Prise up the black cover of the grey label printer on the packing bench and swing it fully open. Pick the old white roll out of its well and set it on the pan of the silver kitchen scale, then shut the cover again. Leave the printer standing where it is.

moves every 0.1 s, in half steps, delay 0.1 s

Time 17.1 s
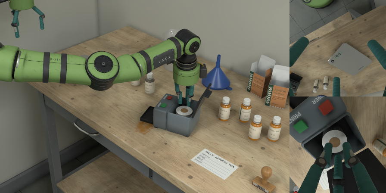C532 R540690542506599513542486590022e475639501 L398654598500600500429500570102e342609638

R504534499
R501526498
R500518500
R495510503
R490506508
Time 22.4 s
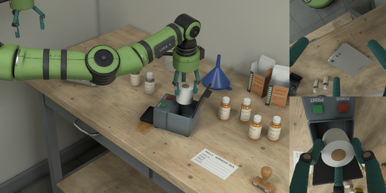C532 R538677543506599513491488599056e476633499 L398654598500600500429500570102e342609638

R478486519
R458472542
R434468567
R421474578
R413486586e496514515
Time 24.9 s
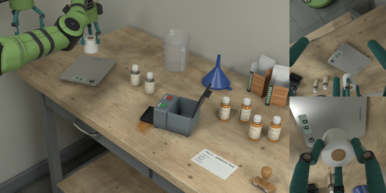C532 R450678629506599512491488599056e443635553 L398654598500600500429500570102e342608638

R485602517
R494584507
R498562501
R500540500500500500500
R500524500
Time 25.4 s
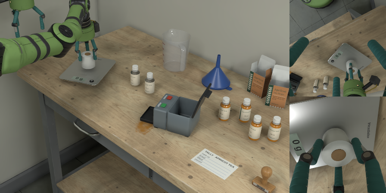C532 R447698633506599513491488599056e436643556 L398654598500600500429500570102e342608638

R500512500
hold
hold
hold
R500504500499500502516
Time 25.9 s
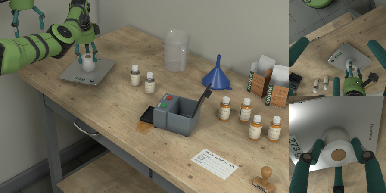C532 R447699633506599513491488599056e435644556 L398654598500600500429500570102e342608638

hold
hold
hold
R500480500
R500446500
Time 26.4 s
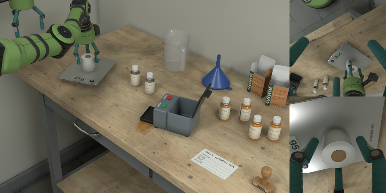C532 R447699633505599513491488599072e435644556 L398654598500600500429500570102e342609638

R505412497e524460496
R513390489
R533396469501500498500
R558420447502500494500
R582452425502500492500
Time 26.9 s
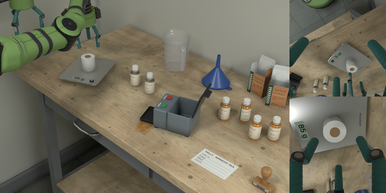C532 R450679630507599513491487599072e441636554 L398654598500600500429500570102e342608638

R596474414502500492500
R598486410502498494500
R597490410502498494500
R596490412502500492500
R596490412502500492500e556506416
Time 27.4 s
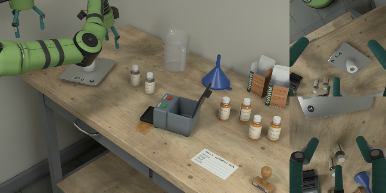C532 R472673611512598516489485598072e459640538 L398654598500600500429500570102e342609638

R596490412502500492500e550500414
R596490412502500494500e544496414
R596488412504500493500
R596488412504500493500
R596488412502498492500
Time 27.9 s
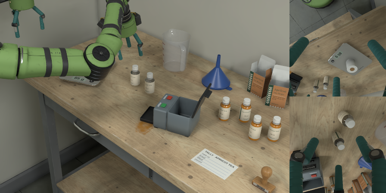C532 R494671591518597519488483598072e470641518 L398654598500600500429500570102e342609638

R596488412502498492500
R596488412502500492500
R596488412502500492500
R596488414502500492500
R596488414504500493500
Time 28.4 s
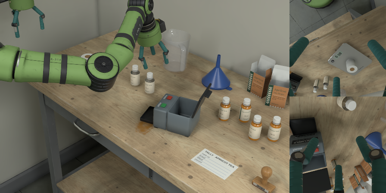C532 R516668571523595521486482597072e475640501 L398654598500600500429500570102e342609638

R596488412504500493500
R596488412503500490500e505478452
R596486412503500490500
R596486412503500490500
R596488412504500493500
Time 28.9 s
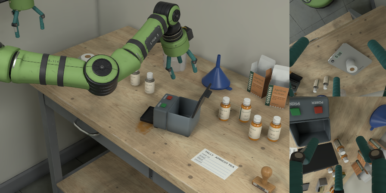C532 R538665551528593524485480597072e477636490 L398654598500600500429500570102e342609638

R596488414504500493500
R590494419502500492500
R579504428502500494500
R557510449
R530508473
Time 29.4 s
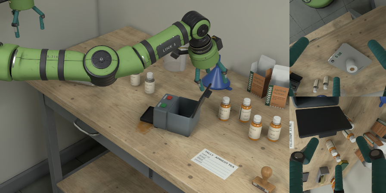C532 R559664532532591526483478596072e477629491 L398654598500600500429500570102e342609638

R510502494499500498500
hold
R501500502
hold
hold
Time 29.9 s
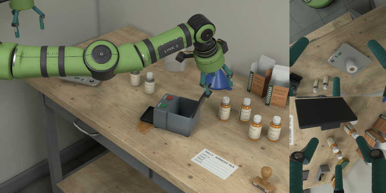C532 R561665530533591526483479596072e477627494 L398654598500600500429500570102e342608638

hold
R498522499
R498544499498500501500
R494556500493502502500
R487550509488502505500
R477530517483504508500
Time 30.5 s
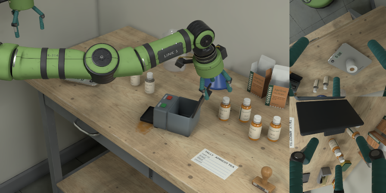C532 R561671530532591524484480597072e477630494 L398654598500600500429500570102e342609638

R467510522478506513500
R458502524478506513500
R458500526482504514500
R457508522488502515500
R457514522493502517500
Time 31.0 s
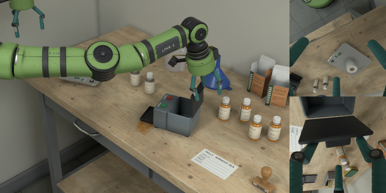C532 R554674535526596509488494599072e477630499 L398654598500600500429500570102e342609638

R459522520495502517500
R459528520495502517500
R464532519496502515500
R467538516496500514500
R472542513497500510500
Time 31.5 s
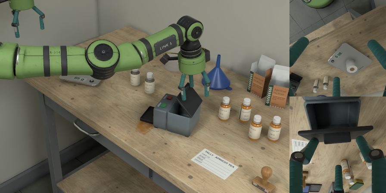C532 R544680540512599504491497600072e476633504 L398654598500600500429500570102e342608638

R477544510498500508500
R481542507498500506500
R488538507499500504500
R493530504
R495520503
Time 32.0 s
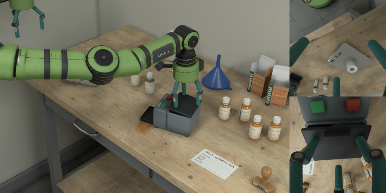C532 R539689542507600502491498600072e475637505 L398654598500600500429500570102e342609638

R498512501
R498502499
R497478503
R492448508500500500517
R466428520e509484467
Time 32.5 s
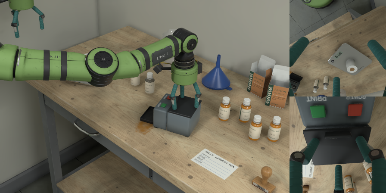C532 R538690542507600502491499600072e475638505 L398654598500600500429500570102e342609638

R438426531500500500526
R422436535
R429448533
R455468521
hold
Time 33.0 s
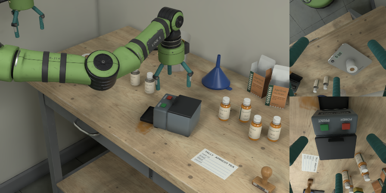C532 R526675548508600502491499600102e476637497 L398654598500600500429500570102e342609638

R495498503
hold
hold
hold
hold
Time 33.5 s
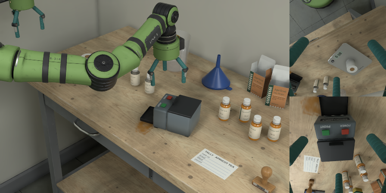C532 R524673549507600502491499600102e476637497 L398654598500600500429500570102e342609638

hold
hold
hold
hold
hold
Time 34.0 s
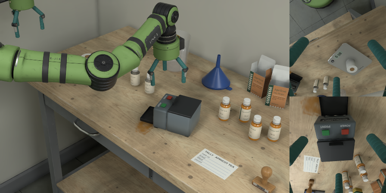C532 R524673549507600502491499600102e476637497 L398654598500600500429500570102e342609638

hold
hold
hold
hold
hold
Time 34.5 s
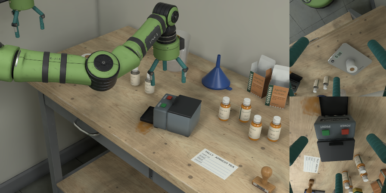C532 R524673549507600502491499600102e476637497 L398654598500600500429500570102e342609638

done
